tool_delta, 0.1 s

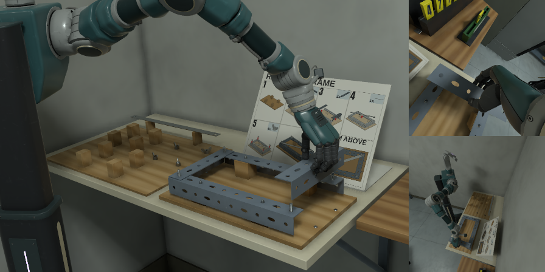R 230 486 1117, -16 95 25, 72 29 -63, 33, tips 15 21 125, 22 68 126, 4 69 126, -13 68 122, -27 63 109. Base. Camera 633, -3 34 94, 100 7 0

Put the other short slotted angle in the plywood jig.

R497518523500498497485t503535488i499480494m500490497r500496499l500501500 B500500500
